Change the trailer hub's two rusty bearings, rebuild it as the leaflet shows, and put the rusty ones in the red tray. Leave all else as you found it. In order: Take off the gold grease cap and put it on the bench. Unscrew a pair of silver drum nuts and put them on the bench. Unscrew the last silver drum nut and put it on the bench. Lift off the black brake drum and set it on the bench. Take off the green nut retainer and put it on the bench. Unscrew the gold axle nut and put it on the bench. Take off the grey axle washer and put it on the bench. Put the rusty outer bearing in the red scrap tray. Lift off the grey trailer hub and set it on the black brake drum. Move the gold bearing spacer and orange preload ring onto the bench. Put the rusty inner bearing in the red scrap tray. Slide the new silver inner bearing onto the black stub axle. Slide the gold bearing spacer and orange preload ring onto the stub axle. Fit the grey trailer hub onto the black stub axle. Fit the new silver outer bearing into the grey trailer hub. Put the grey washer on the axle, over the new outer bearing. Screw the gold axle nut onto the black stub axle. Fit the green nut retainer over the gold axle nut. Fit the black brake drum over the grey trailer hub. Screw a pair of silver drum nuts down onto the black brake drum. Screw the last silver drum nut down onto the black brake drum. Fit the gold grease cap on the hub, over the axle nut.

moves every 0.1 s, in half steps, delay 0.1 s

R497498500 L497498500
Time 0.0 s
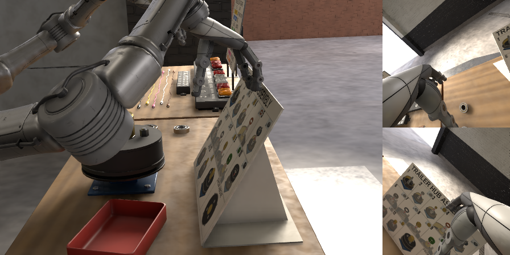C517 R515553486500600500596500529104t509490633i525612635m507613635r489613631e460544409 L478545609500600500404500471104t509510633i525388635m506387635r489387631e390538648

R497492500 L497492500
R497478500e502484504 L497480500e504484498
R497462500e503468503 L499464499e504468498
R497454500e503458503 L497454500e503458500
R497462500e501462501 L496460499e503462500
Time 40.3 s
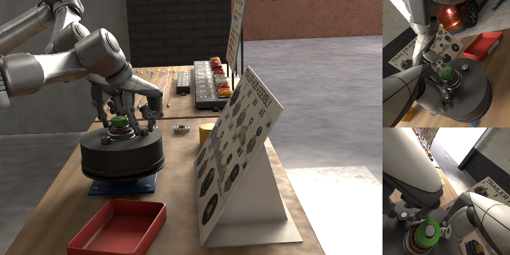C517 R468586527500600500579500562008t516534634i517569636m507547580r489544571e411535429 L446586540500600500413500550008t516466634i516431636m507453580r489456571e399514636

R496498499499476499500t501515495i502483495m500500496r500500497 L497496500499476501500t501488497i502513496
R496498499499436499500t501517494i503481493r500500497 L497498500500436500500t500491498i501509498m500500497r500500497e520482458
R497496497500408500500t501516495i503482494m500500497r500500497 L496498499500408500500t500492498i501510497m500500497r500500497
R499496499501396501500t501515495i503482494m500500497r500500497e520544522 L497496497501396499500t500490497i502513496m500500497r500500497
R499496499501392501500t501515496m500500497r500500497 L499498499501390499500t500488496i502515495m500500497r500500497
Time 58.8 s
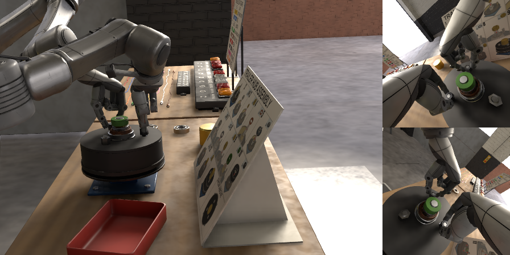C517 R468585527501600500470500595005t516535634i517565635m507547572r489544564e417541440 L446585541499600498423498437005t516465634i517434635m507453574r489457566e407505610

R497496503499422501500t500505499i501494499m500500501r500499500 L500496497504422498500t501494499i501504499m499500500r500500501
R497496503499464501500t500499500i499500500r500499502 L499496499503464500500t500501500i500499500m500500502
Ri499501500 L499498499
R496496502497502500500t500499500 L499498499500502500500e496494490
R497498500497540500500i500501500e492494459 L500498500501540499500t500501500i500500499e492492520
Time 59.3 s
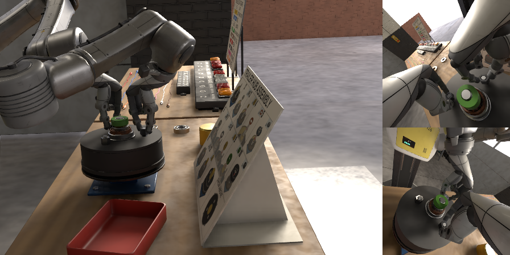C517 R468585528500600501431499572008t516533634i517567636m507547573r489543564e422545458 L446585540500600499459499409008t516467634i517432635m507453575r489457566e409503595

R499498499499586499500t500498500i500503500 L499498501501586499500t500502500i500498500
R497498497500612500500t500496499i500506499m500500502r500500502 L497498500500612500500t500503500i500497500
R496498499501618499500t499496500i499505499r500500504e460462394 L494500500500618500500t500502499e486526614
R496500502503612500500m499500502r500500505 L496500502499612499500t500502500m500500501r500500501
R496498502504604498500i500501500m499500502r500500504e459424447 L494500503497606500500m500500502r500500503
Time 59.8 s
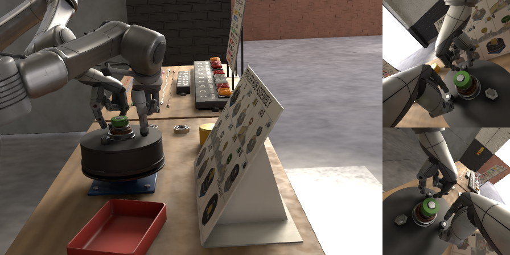C517 R468585527500600498503502600015t515529634i516572635m507547575r489543567e416539438 L446585540500600501406500465012t515470634i517429635m507453575r489457566e406503611

R496500502503600497500t500503500i500497500m499500505r500500503 L497500503497602500500t500497501i499501501m499500505r500500505
R494498500503598497500t501505500i501493500 L499498501497600500500t501495501i500502501e471538591
R494500500503590497500e494484500 L499498501497590500500t501495500i500504500
R497498500503558497500t500504500i500496500 L499498501497558500500t500498499i500502499
R499500499501524499500t500503500i499501500 L500498500497524500500t501494498i501507498r500500499
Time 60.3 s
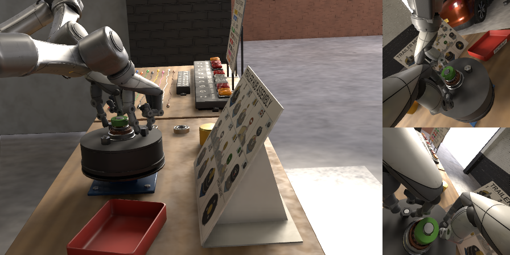C517 R468585528500600500576501565009t516533634i517568635m506547580r489543571e409524431 L446585540500600501411499546008t516466635i517430636m506453580r489457571e399511634

R499500499500506500500t500501500 L499498499497506500500t501488496i502513496m500500497r500500497
R496498499500494500500t500505498i501494498r500500499 L499498499499492499500t502483494i503519494
R497498500500460500500t501509497i502489497m500500496r500500497 L497496500500458500500t501484495m500500496r500500497
R499496499500424500500t500507498i501491498 L496494499500424500500t501485495m500500497r500500497e523478444
R500496497500404500500t500506498r500500497e518556501 L497496497500404500500t501485495m500500497r500500497
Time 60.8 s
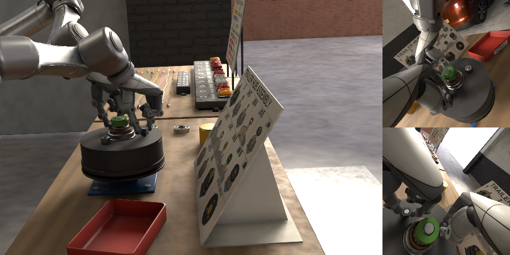C517 R468585528499600499567501575006t516535633i517567635m506548578r489543569e409525431 L446585540499600500406499534003t516462633i517433635m507453576r489457568e399512635

R499496499501398499500t500508498i501491498m500500497r500500497 L497496497501398499500t501485495m500500497r500500497
R497498500501394501500t501511497i502489497m500500497r500500497 L499498499503394500500t501485495m500500497r500499497
R497498500501388501500t501513497i502487496m500500497r500500497 L499498499503388500500t501485495m500500497r500499497e525466381
R496498502499382501500t501514496i502486495m500500497r500501497 L497498500503384500500t501484495m500500497r500499497
R496498502499380501500t501516495i502484494m500500497r500501497 L497496500503382500500t501484495m500500497r500499498
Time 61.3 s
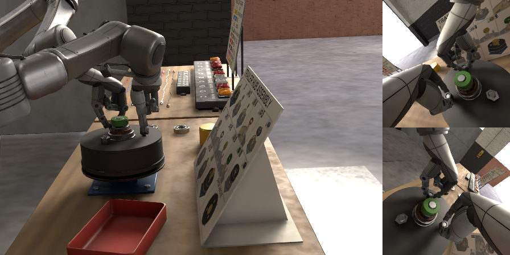C517 R468585527501600500480500598005t516535634i517566635m507548573r489543565e416540437 L446585540500600498417499445004t516463633i517433635m507453572r489456563e406504612

R497496503499402501500t501516495m500500497r500501497e529514624 L496496502503402500500t501484495m500499497r500499498e513492408
R497494503499446501500t501516495m500500497r500501498 L496494502503446500500t501484495r500499499
R496488502t501516495m500500497 L496488502503482500500t502484495r500498499
R496480502497496500500t501516495m500501498r500502499 L496482502t502483494
R496480502t501511497i502490497 L497480500t502483494
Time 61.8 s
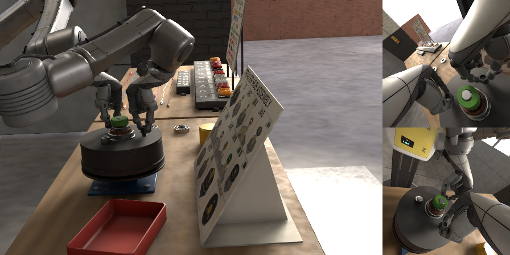C517 R468583527500600501432500573005t516535634i517565635m507548569r489545561e422544457 L446583540501600499458500409004t516463634i517434635m507452568r489454560e408501595

Rt500506498i501495498m500501499r500501499 Lt502483494
Rt500506498 Lt502484494
Rt500506498 Lt502484495
Rt500506498 Lt502484495
Lt502484495
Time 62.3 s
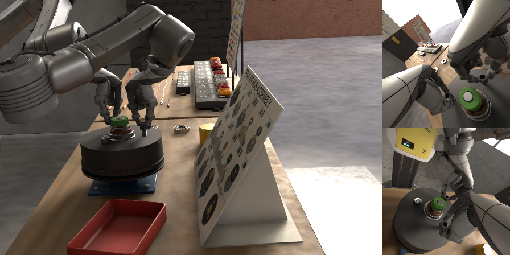C517 R468582528500600500431500572007t516535634i517566635m507549567r489546560e422542458 L446581540500600500458500409004t516463633i517433635m507452568r489453560e407500595

L499496501t502484494
L499482501t502483494
L500464503500504500500t502483494e483478498
L513460512500516500500t502484495e475470509
L532466525500530500500t502484495e481484532
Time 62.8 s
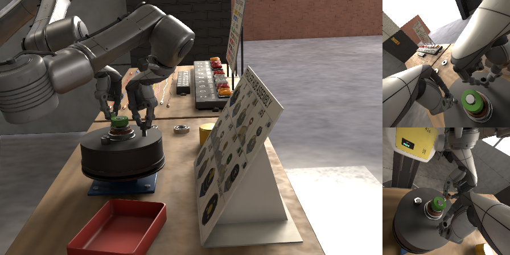C517 R468582528500600500431500572007t516534633i517566635m507549567r489546560e422542458 L447577541500600500456500410004t516463633i517433635m507452568r489453560e405497595

L553484540500550500500t502484495e499512565
L568504548500566500500t502484494e510542595
L576520556499574499500t502484494
L579528559499576499500t502484494
L582536562500578497500
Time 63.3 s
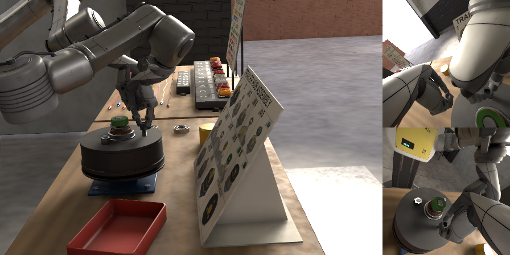C517 R468582528500600500431500572007t516534633i517566635m507549567r489546560e422543458 L463577551499600500418499443004t516463633i517433635m507452568r489453560e404501612

R496494499 L582546562498578496500
R497476497500502500500 L582558562497576497500e495572584
R494454494500506500500 L579566559497576497500e497570567
R482442475500520500500 L571574551497578497500e503568549
R465444450500538500500 L561580544497576497500
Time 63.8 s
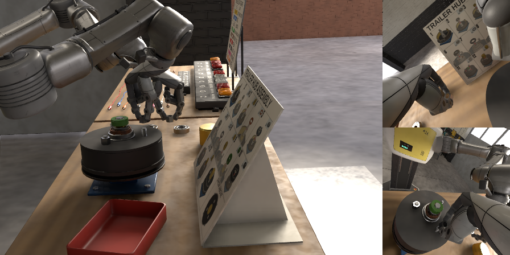C517 R467576527500600500433500574007t516534633i517566635m507549567r489546560e421540458 L484591566499600501400499507004t516463633i517433635m507452568r489453560e403517634

R447466419500558500500t501507498i500493498e452476350 L545580531497564497500
R432492400501570501500t502509498i501491498e427482321 L532578522497550497500
R425520393503574503500t502511497i502490497e409492323 L517568511497530497500
R427538394503572503500t502513496i502488496e398500340 L506554506499516499500
R434560404501568501500t502514496i502486496e395504364 L499542501
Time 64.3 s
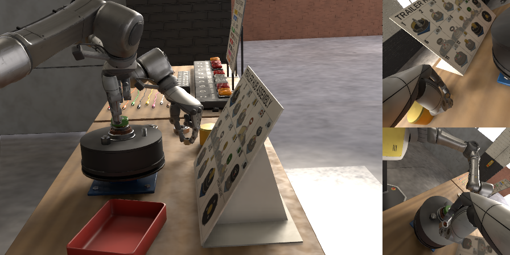C517 R453573506501600499482501598006t516535633i517566635m507549567r489546560e407534421 L493610573499600500413499550004t516463633i517433635m507452568r489453560e405530639

R440578415501566501500t502516495i502484495e397506388 L500530500t502487496i502513496
R450598431501564501500t502516495 L499520501t501495499i501505499
R462610447500562500500t503517495i503483494 L499506501499498499500t500501500i500499500
R477610469500550500500t503517495
R486604489501536499500 Lt500501500
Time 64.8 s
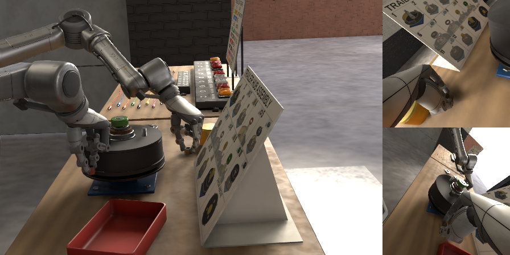C517 R441596487500600499538501593005t516536633i517565635m507549567r489546560e383536394 L493616573500600500414500551006t516464634i517432635m507452568r489453560e407534639

R494584500501522499500 Li500499500
R500564506500510500500 Lt500502500i500498500
R502544504 Lt499504500i500496500
R500534503t502513496i502486496 Lm500500501
R499520501t501505499i501495499 Lt499505500i499498500m500501506r500502505
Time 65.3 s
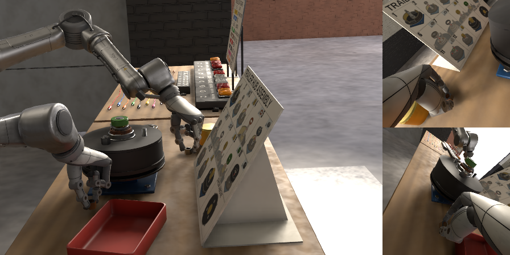C517 R440614487499600500550501586005t516536634i517566635m507549567r489546560e382546392 L494616573500600499414500550011t516468634i517429635m507452568r489453560e407534639

Rt500499500i500501500 Li499499500
Li499499500m500500507r500501506
Rt500499500 Lt500502500r500501506
Ri500501500 Lm500499504r500501505
Rt500498500i500502500 Lr500502504
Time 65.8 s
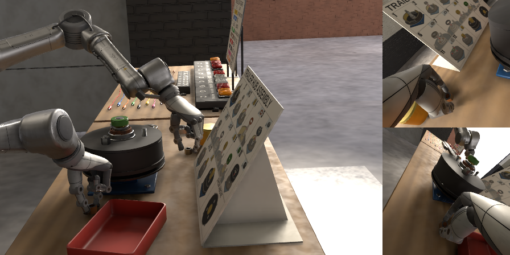C517 R440616487499600500550500587009t516533634i517567635m507549567r489546560e383548392 L494616573500600499414500550016t515472634i516426635m507452576r489455568e407534639

Rt499494500i499506500m500500502r500499503 Lm500500502r500501502
Rm500497505r500498506 Lm500500502
R499498501m500498508r500497507
Rm500499504r500498507 Lm500500502
Ri500501500m500498504r500499505 Lm500501501
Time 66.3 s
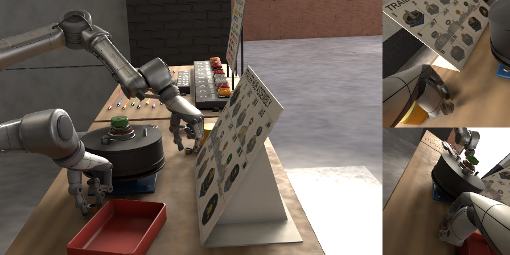C517 R440616487499600500550500587016t515528634i516574635m507547573r489544566e383548392 L494616573500600499414500550017t515473634i516426635m507452579r489457571e407534639

R499498501m500499504
Rr500500502
hold
R497488500m500501502 L497490500
R497466500e497476500 L497472500
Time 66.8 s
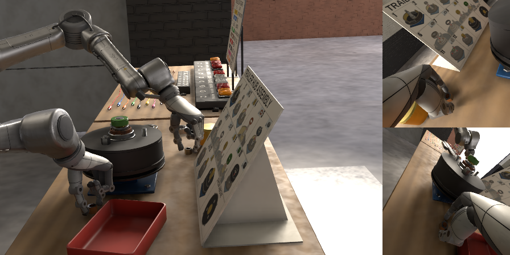C517 R441616488499600500550500587016t515527634i517575636m507546578r489543571e383548392 L494616573500600499414500550017t515473634i516426635m507453580r489457571e407534639

R499438501501510499500m500501502e494464503 L497452500
R499418504501532499500 L497440500
R497412509500554500500 L497440500
R500418514499570501500 L499450499
R502428521500576500500 L499468501
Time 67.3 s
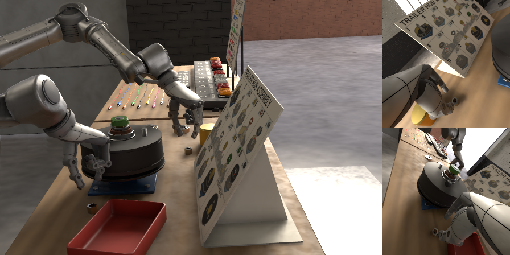C517 R441599488500600500571500570017t515527634i517575635m507546580r489543571e381540392 L493603573500600499414500550017t515473634i516426635m507453580r489457571e405529639

R503436525499580499500 L499486501
R504442528499580499500e560466559 L499494501
R505450532497580500500e570460575
R505460535497580500500e573456589
R505466538497580500500
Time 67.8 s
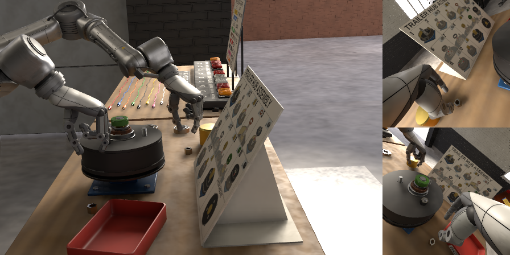C517 R442584495500600501600500508017t515527634i517575636m507547580r489543571e392533403 L494601573500600499414500550017t515473634i516426635m507453580r489457571e404527639

R505470541497580500500
R505474541497580500500e558450616
R505480541497580500500e536418622
R504482540497580500500e509390630
R504482540497576500500e494390632
